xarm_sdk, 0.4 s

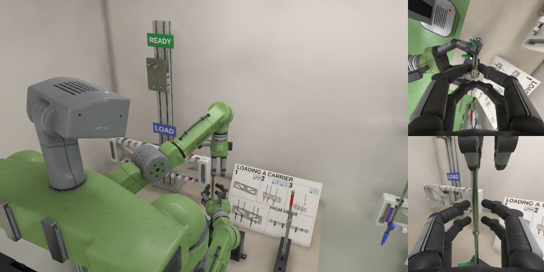R 610 -84 321, 85 53 0, 53 -85 1, 19, tips 18 -18 147, 18 18 147, -18 17 146, -18 -17 147. L 621 -98 408, 0 0 -100, 92 38 0, 6, tips 19 9 146, 18 -13 146, -18 -5 145, -18 6 145. Base. Camera -274 -407 1056, 82 34 -46, 39 -92 2
right.set_servo_cartesian([609.6, -84.2, 321.0, 60.7, -89.5, 151.1])
right.set_gripper_position(131)
right.move_thumb(18.0, -17.6, 147.0)
right.move_index(18.4, 17.9, 147.1)
right.move_middle(-18.4, 17.3, 146.4)
right.move_ring(-18.4, -17.4, 146.5)
left.set_servo_cartesian([620.5, -98.2, 407.9, -179.8, 0.1, 112.3])
left.set_gripper_position(37)
left.move_thumb(18.9, 8.7, 145.7)
left.move_index(18.4, -12.9, 145.9)
left.move_middle(-18.4, -5.0, 145.4)
left.move_ring(-18.4, 5.9, 145.4)
base.move(0.0, 0.0, 0.0)

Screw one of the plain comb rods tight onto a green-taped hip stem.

right.set_servo_cartesian([609.5, -84.2, 321.3, 63.2, -89.5, 148.6])
right.move_thumb(18.0, -17.7, 147.0)
right.move_index(18.4, 18.0, 147.0)
right.move_middle(-18.4, 17.9, 146.4)
right.move_ring(-18.4, -17.0, 146.5)
left.set_servo_cartesian([604.3, -96.8, 408.0, -179.7, 0.0, 59.0])
left.set_gripper_position(0)
left.move_thumb(18.8, -1.5, 141.0)
left.move_index(18.4, 2.6, 139.1)
left.move_middle(-18.4, 9.4, 137.9)
left.move_ring(-18.4, -7.9, 138.6)
